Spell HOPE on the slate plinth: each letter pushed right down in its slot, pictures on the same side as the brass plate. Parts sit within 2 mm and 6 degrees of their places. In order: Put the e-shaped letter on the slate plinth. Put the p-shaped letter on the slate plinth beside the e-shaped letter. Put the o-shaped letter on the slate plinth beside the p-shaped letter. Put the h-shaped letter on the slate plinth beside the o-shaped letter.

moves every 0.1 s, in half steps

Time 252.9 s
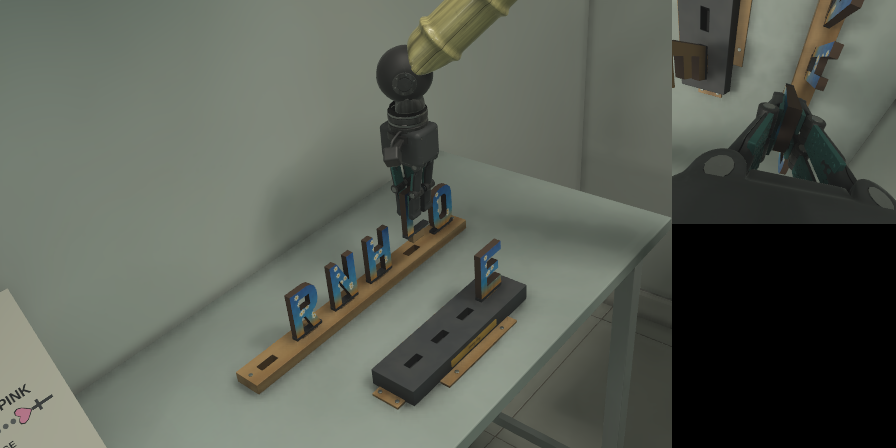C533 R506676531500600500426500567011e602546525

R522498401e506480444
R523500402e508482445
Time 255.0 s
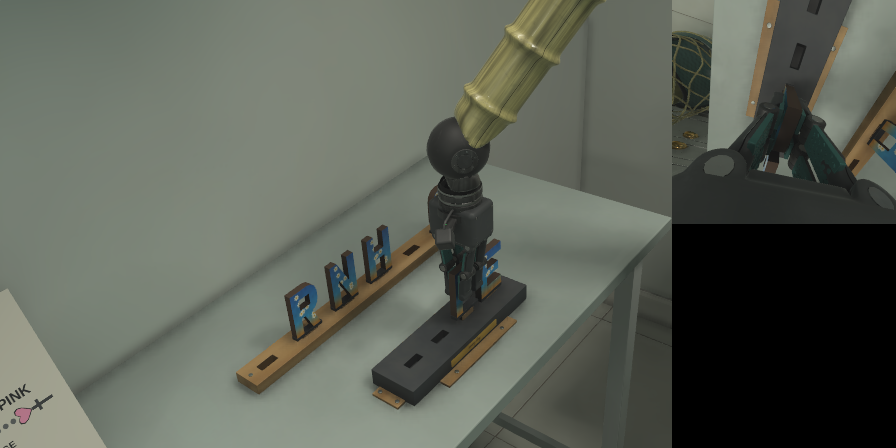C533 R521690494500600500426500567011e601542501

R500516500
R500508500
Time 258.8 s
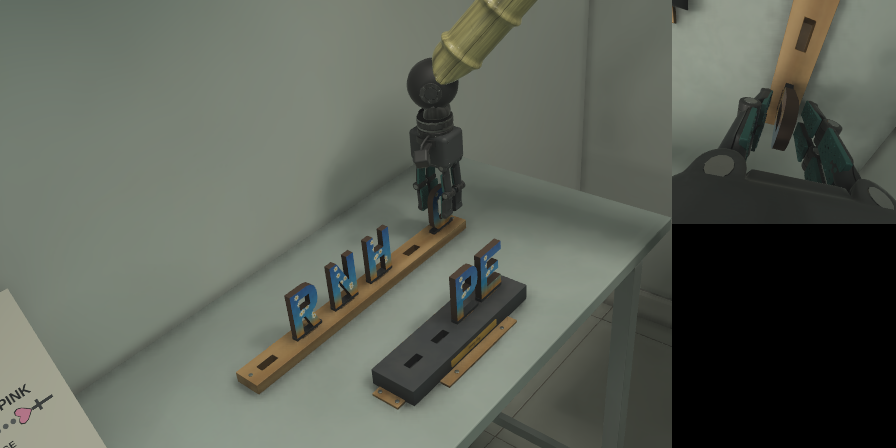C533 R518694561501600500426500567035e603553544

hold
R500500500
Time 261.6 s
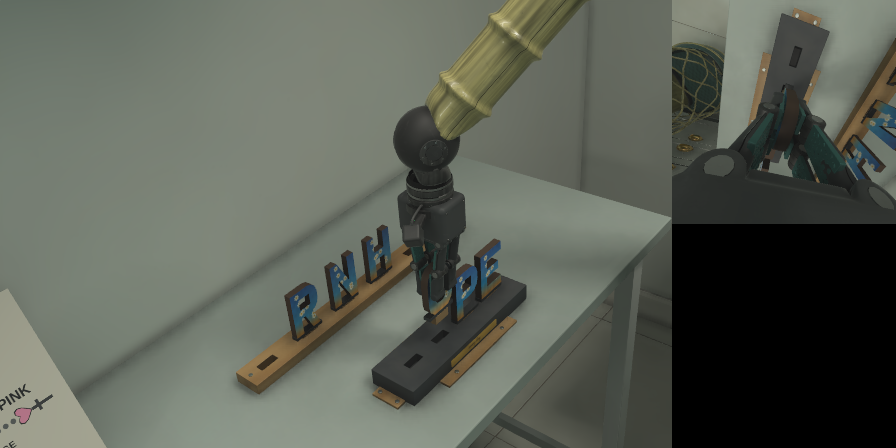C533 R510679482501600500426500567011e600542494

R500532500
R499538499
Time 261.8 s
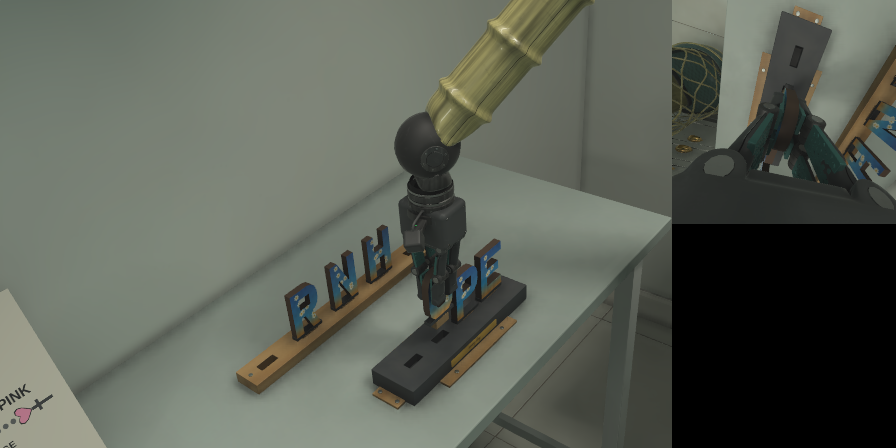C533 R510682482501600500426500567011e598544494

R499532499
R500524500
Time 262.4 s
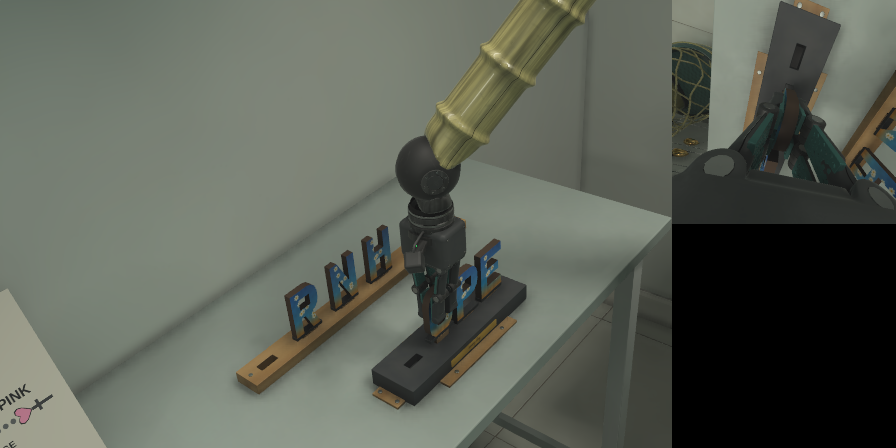C533 R510690482501600500426500567011e594547493

R500518500
R500510500
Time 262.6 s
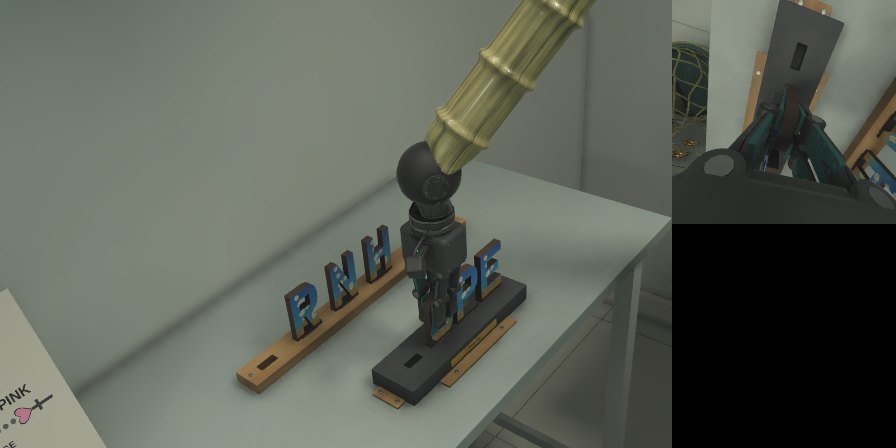C533 R510691482501600500426500567011e593547493

hold
hold
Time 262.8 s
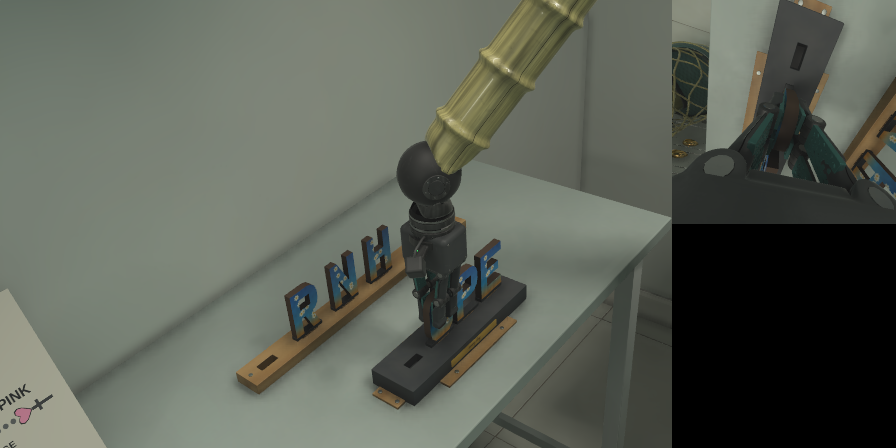C533 R510691481500600500426500567011e593547493

R500508500500500500528
hold
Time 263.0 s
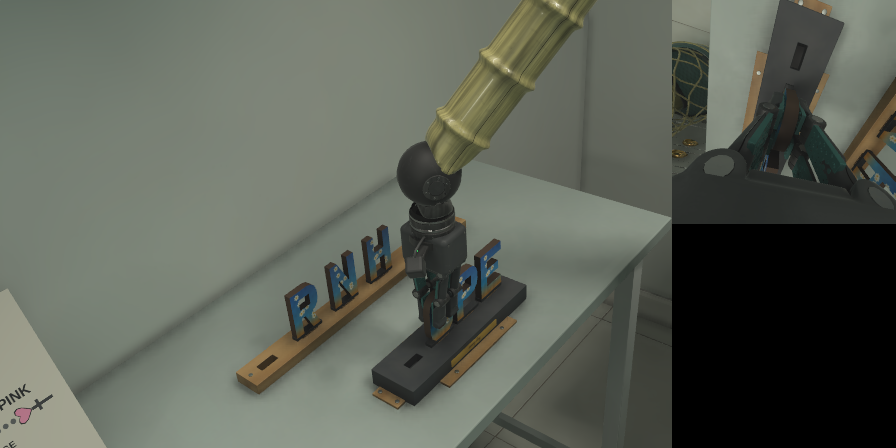C533 R510692482501600500426500567018e593548493

hold
hold
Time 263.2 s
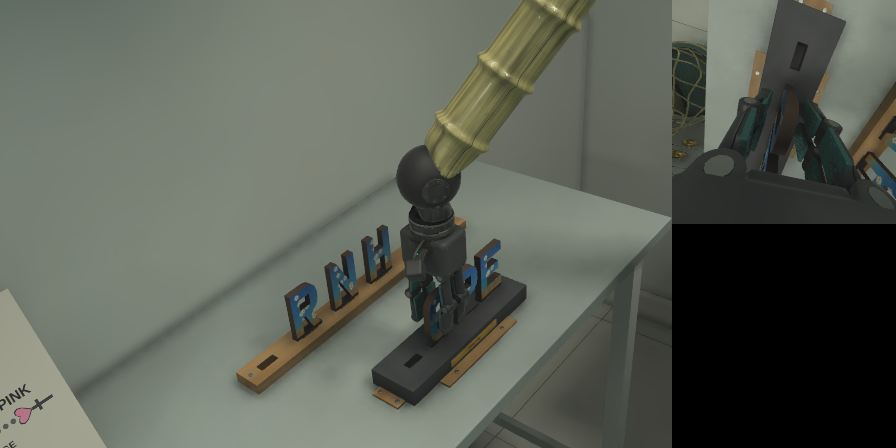C533 R510693482501600500426500567040e593548493

R501486499
R500468500
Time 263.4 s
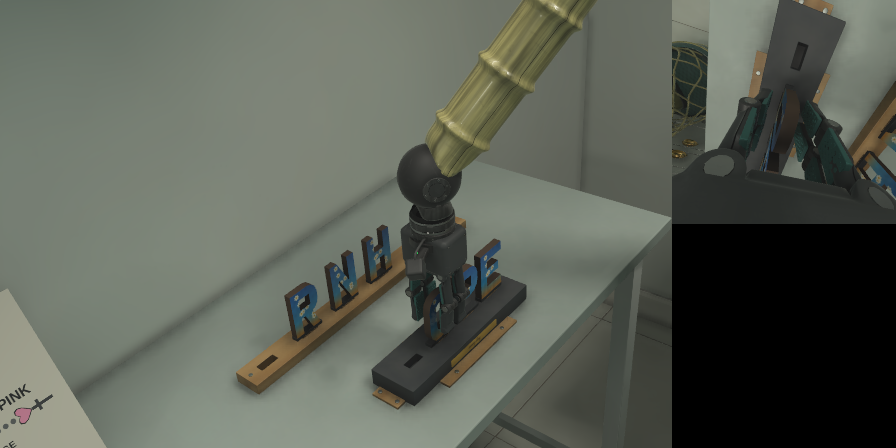C533 R510691482501600500426500567040e593547493

R499446501
R500428503
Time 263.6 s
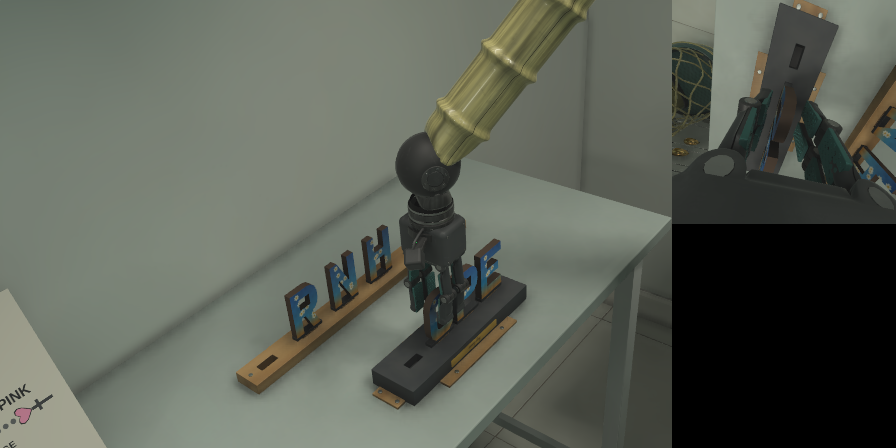C533 R510686482500600500426500567040e596545493

R493428517e534476520
R480444544
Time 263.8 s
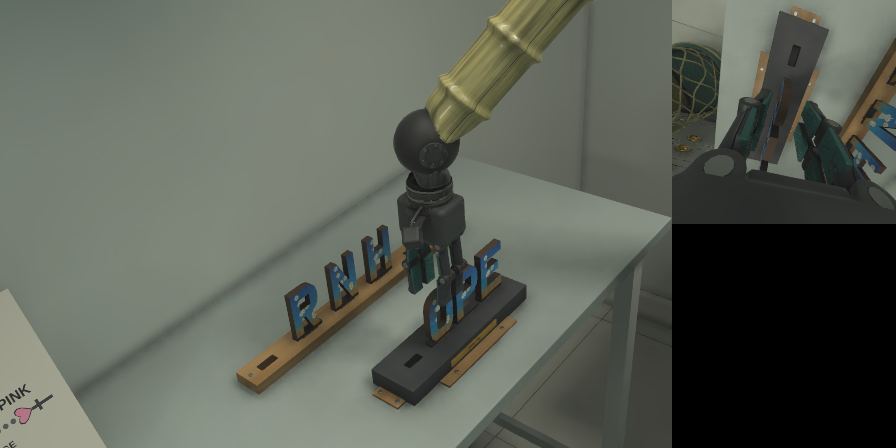C533 R510678483500600501426500567040e600542495

R466468570
R458490588
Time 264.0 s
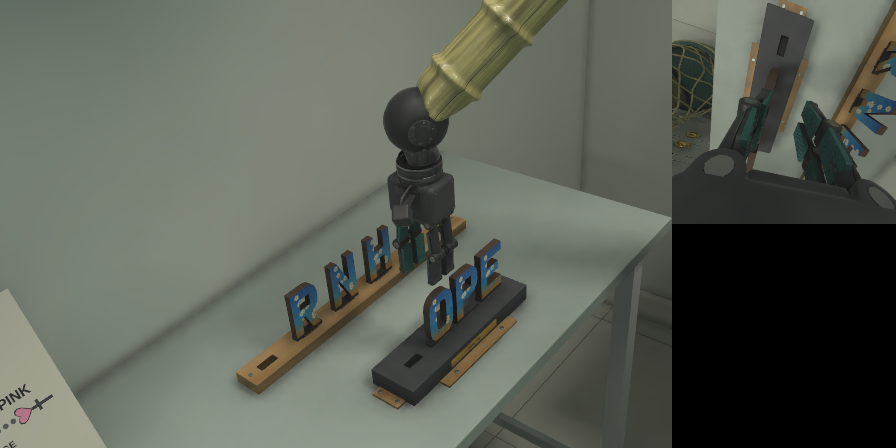C533 R506674490500600500426500567040e600542500

R454500596
R454502599e473526564
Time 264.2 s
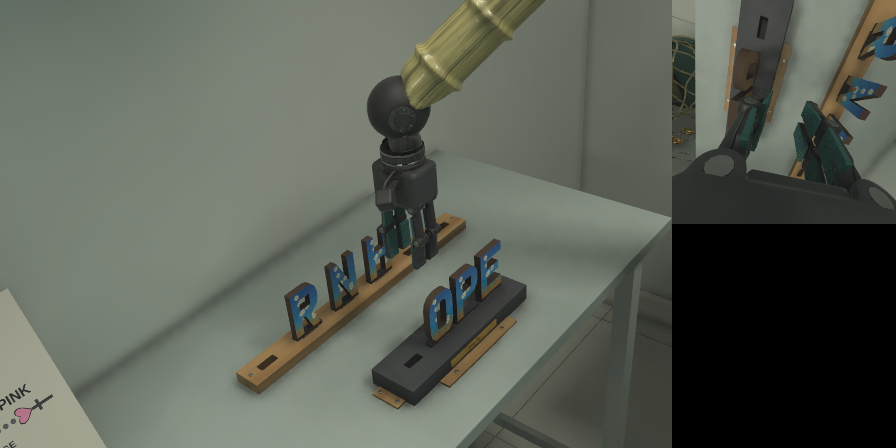C533 R501674500501600500426501567040e598545505

R454504599
R453506601
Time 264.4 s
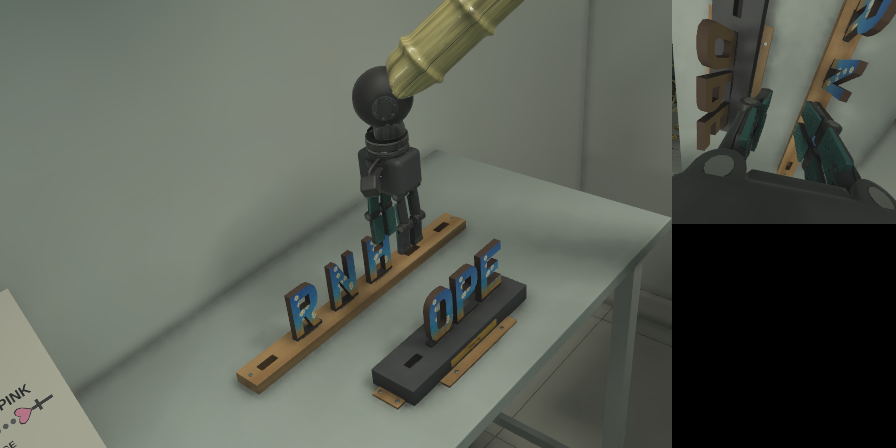C533 R496674511501600500426501567040e595548513

R456516589
R466530573
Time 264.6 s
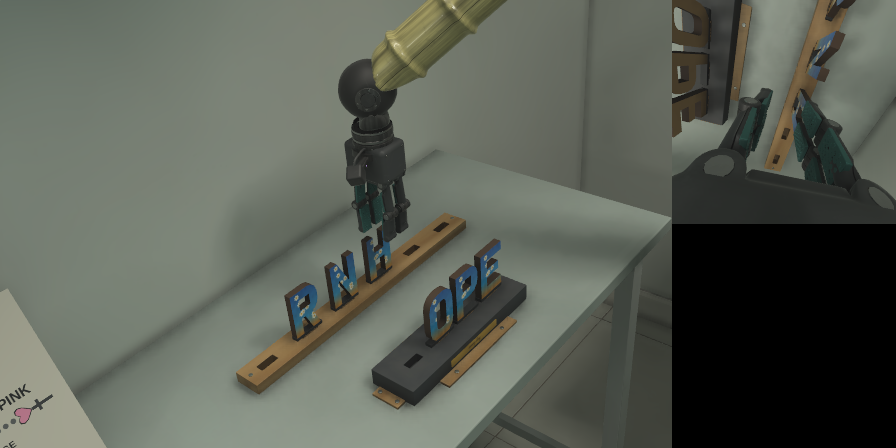C533 R491675521501600500426501567040e591552518

R477552550e470536532
R489568523e468536521
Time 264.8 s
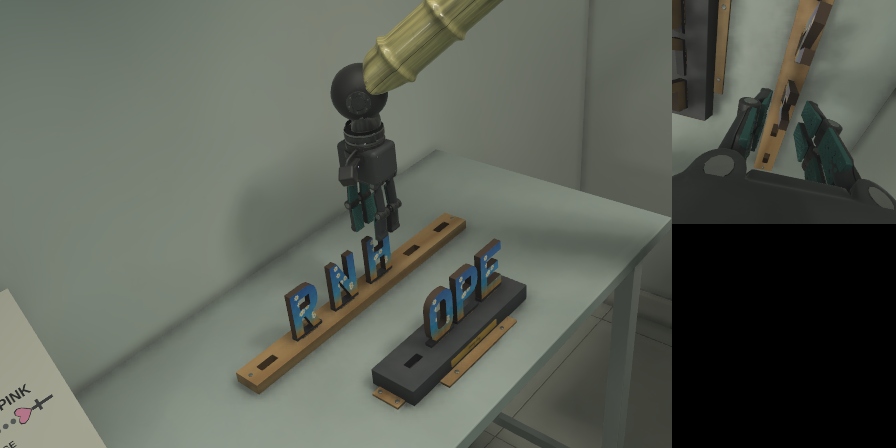C533 R488681527501600500426501567040e588556522

R498572504
R501560499
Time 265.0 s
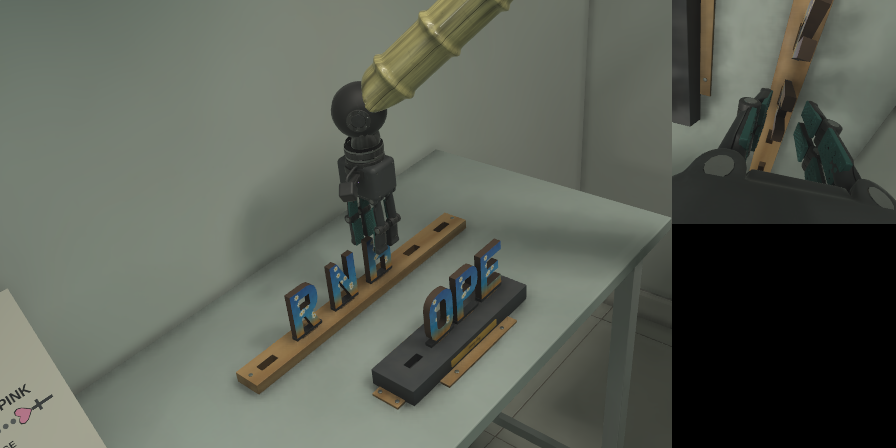C533 R488689528501600500426501567040e584559523

R502538496
R500516497
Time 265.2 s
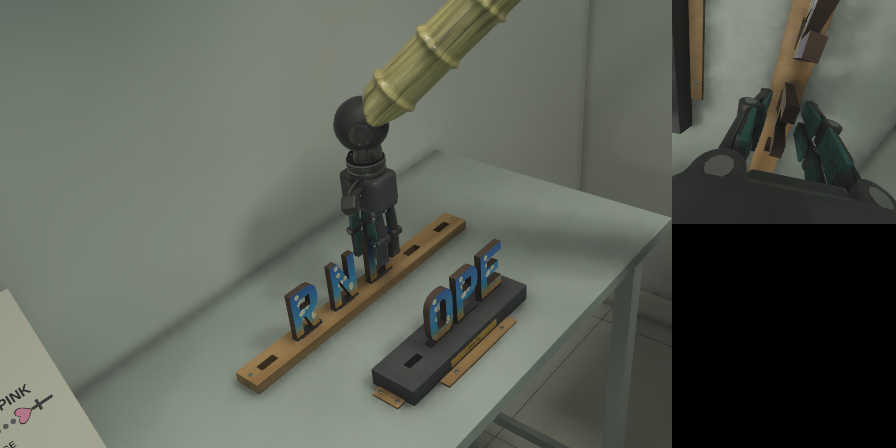C533 R488693528501600500426500567040e582561522

hold
hold
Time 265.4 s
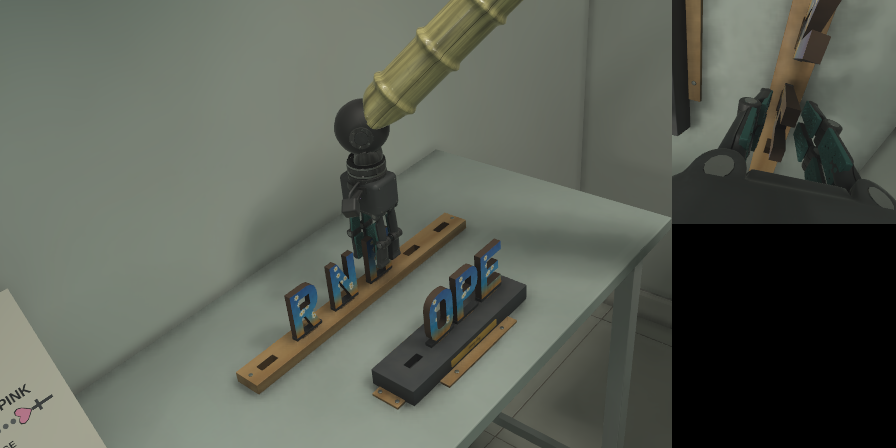C533 R488694528501600500426500567040e582561522

hold
hold
R500498500500500500460
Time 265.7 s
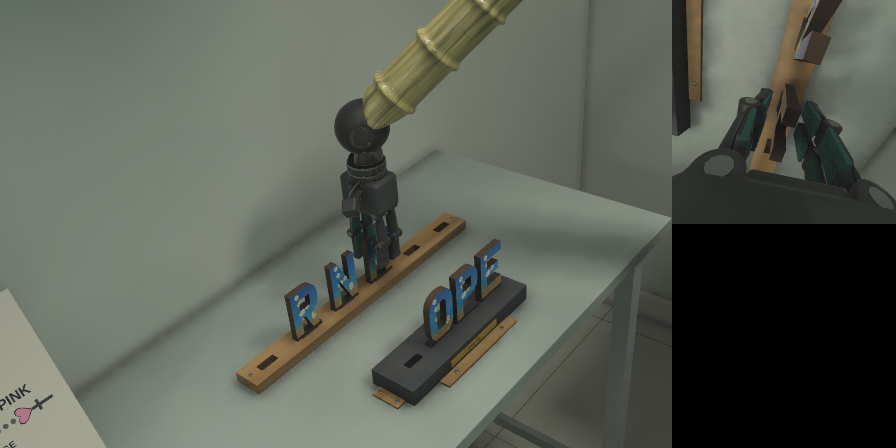C533 R488694528501600500426500567040e582561522

hold
hold
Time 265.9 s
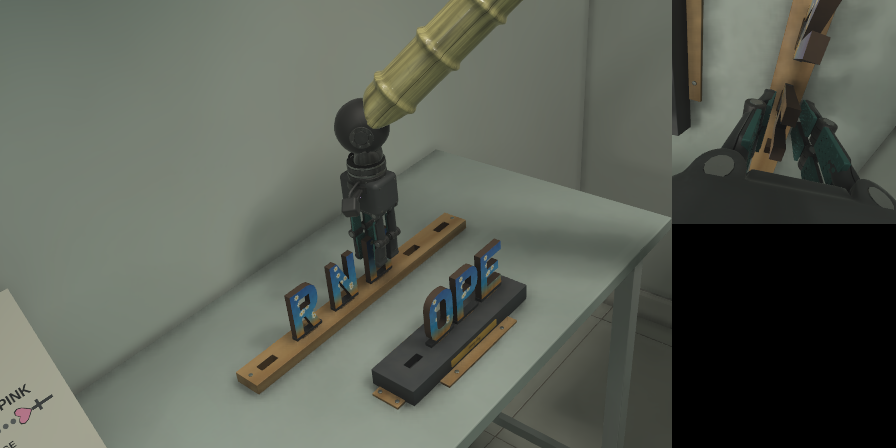C533 R488694528501600500426500567021e582561522

hold
hold
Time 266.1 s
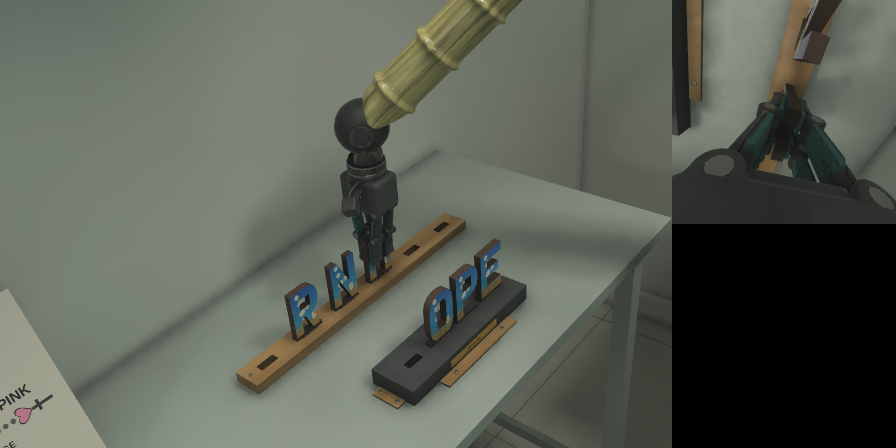C533 R488694528501600500426500567011e582561522

hold
R500490497
R501472499
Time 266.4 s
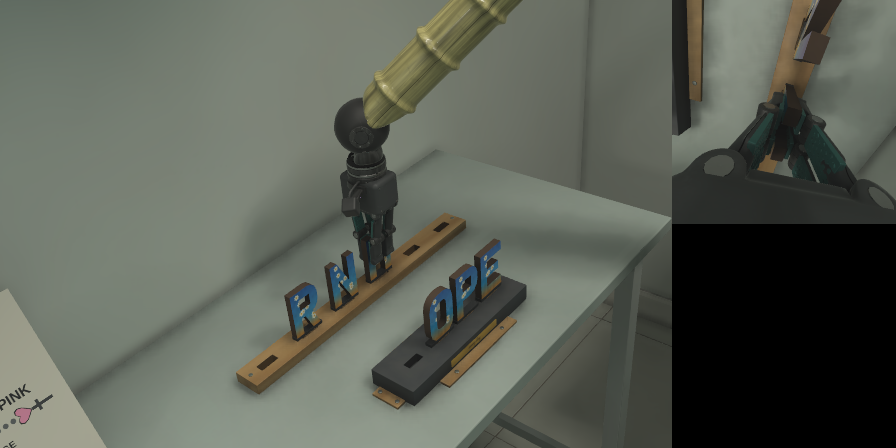C533 R488693528501600500426500567011e582561522

R503448497
R504426496e533468501
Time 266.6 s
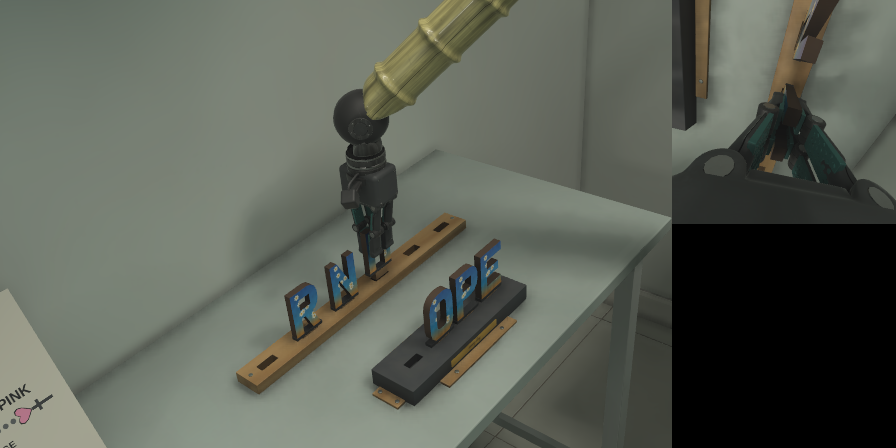C533 R488688528500600500426500567011e585559521

R511426488
R521444479
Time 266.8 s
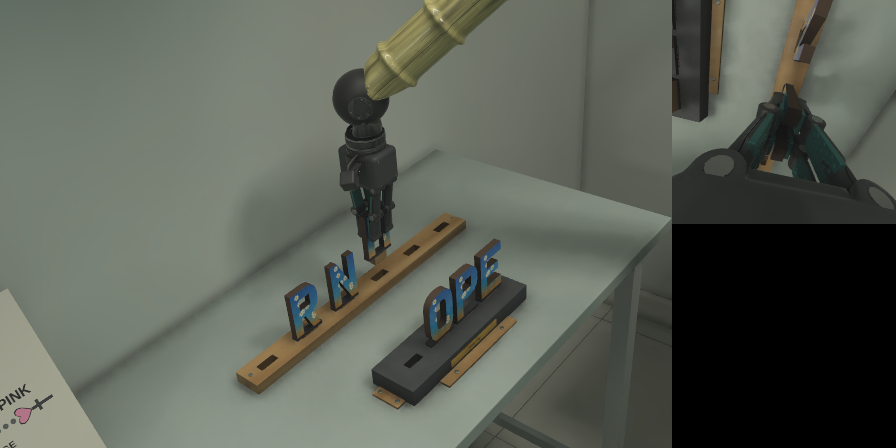C533 R489680527500600500426500567011e589555521

R526468461
R522484440
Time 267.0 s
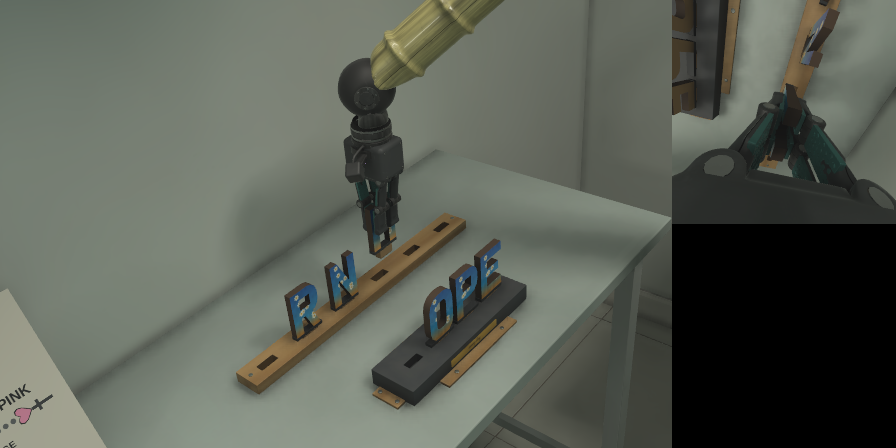C533 R492676523500600500426500567011e592551519

R512496420e505486458
R503502407
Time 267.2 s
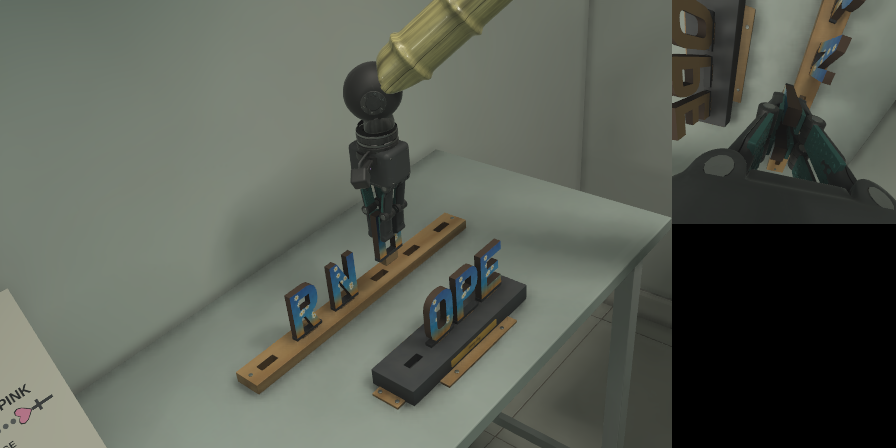C533 R494675515500600500426500567011e593549514

R496502399
R495500395
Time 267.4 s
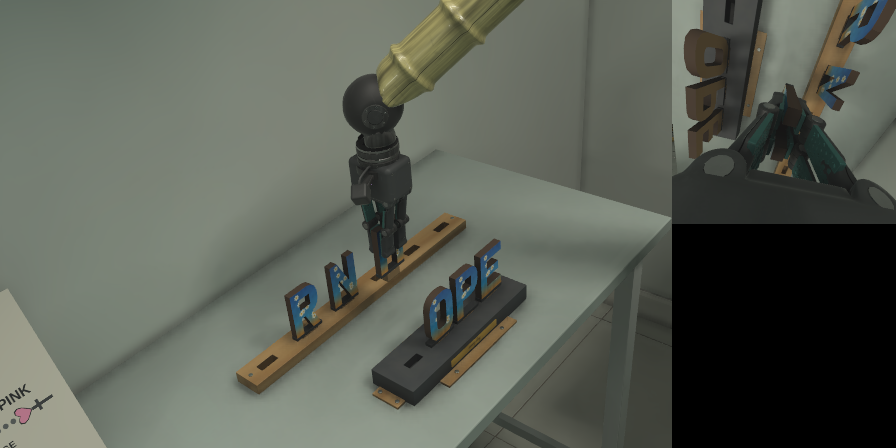C533 R493676504501600501426500567011e592549507

R497500394e493500444
R497502394
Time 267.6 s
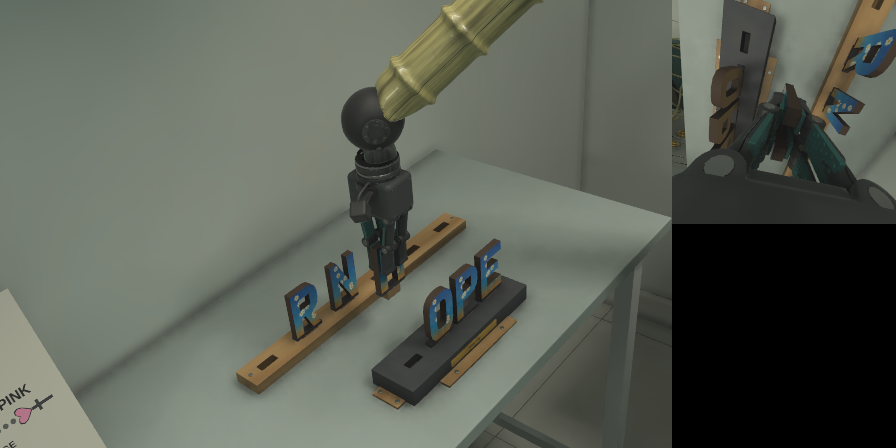C533 R493676492501600501426500567011e591549500

R503504398
R513508403
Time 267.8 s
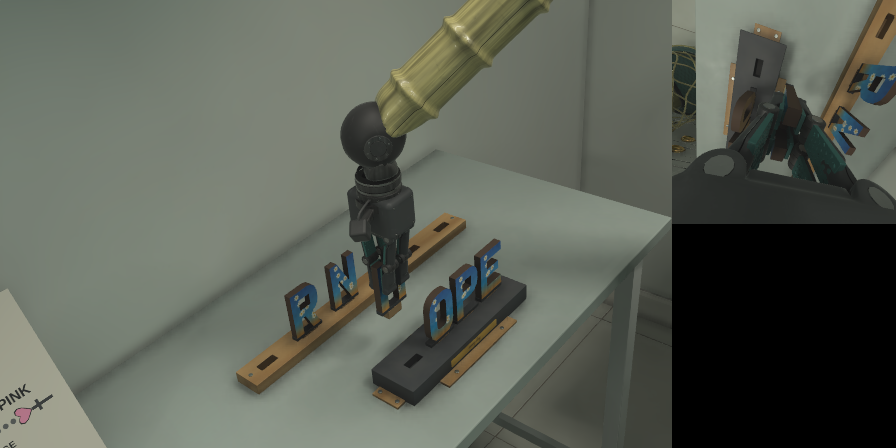C533 R493676482501600501426500567011e591549493

R523510421e508496461
R530512449
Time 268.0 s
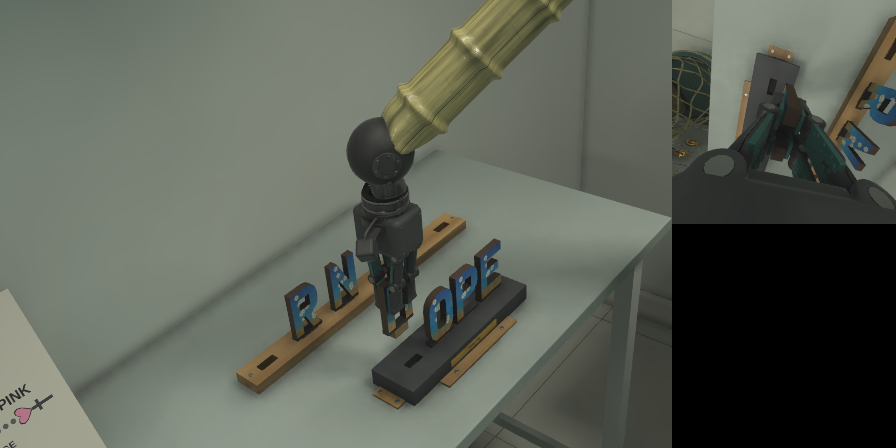C533 R496677472500600501426500567011e592549488

R527510476497500500500
R513502491
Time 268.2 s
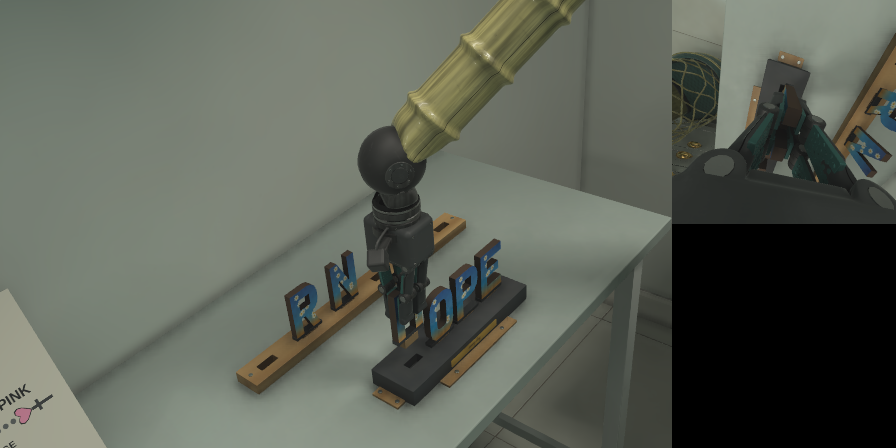C533 R499679469500600500426500567011e593548487

hold
hold
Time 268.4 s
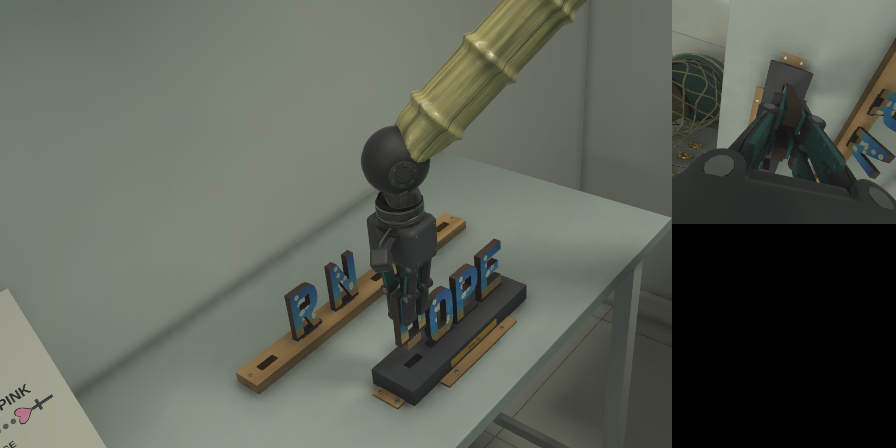C533 R499678469500600500426500567011e593548487

hold
R501516501
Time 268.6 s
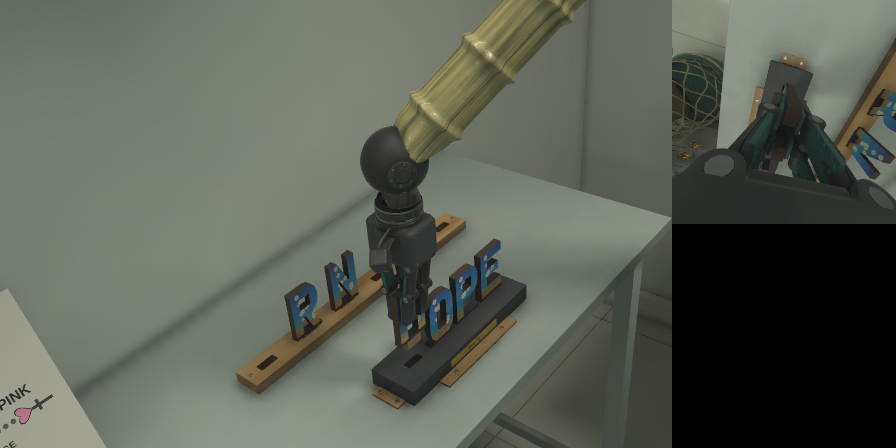C533 R499679469501600500426501567011e593548487

R501532501
R500538500
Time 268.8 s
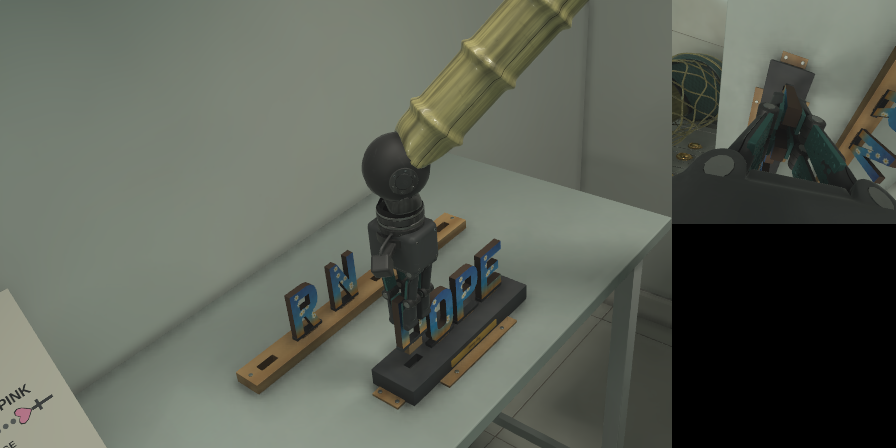C533 R500682469501600500426501567011e591549487

R497530500
R500524500
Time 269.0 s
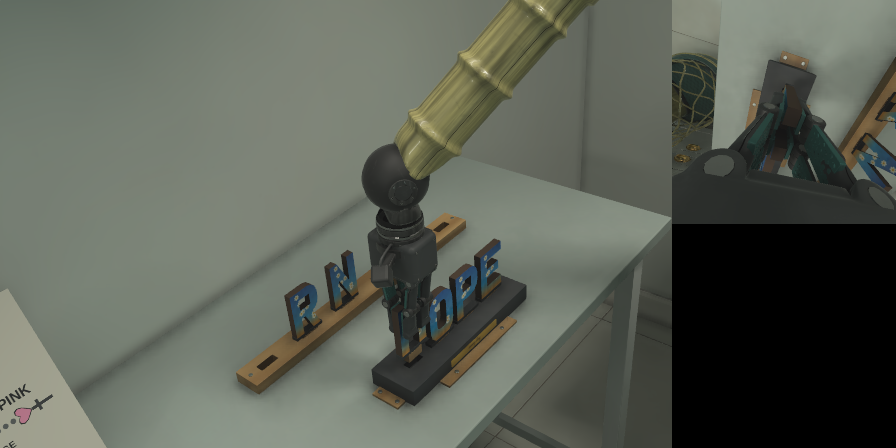C533 R499686469501600500426501567011e590551486

R501520499
R501518499
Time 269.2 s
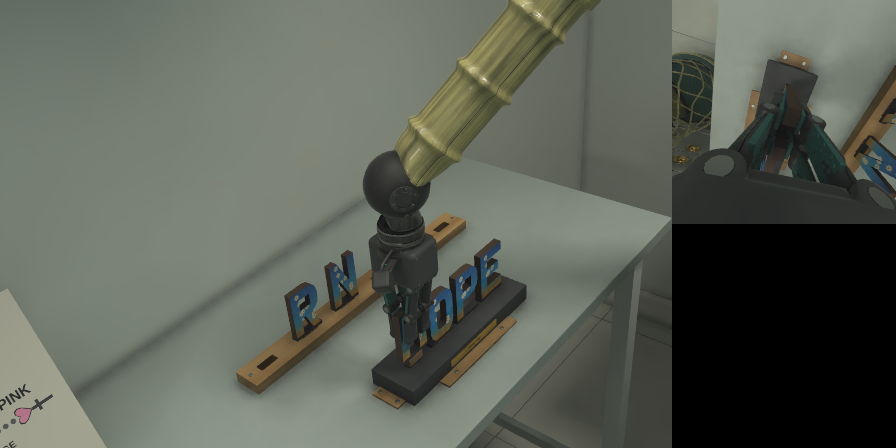C533 R499688469501600500426501567011e589551486

R500518500
R500520500
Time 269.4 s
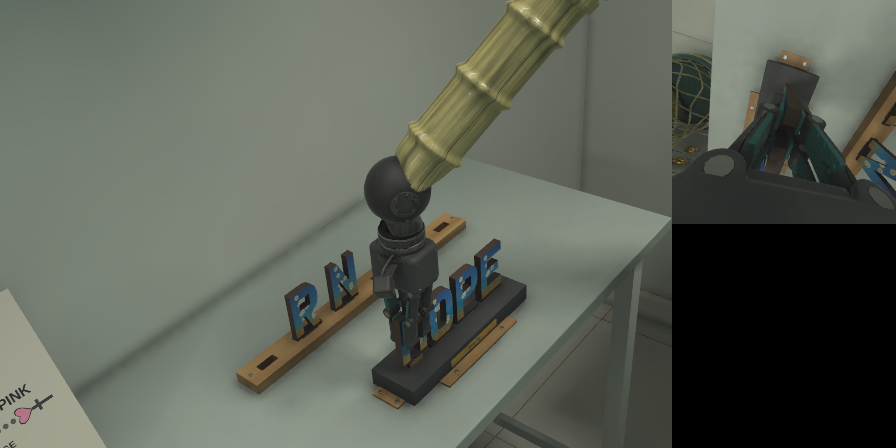C533 R499690469500600500426500567011e588552486

R500518500
R501510499
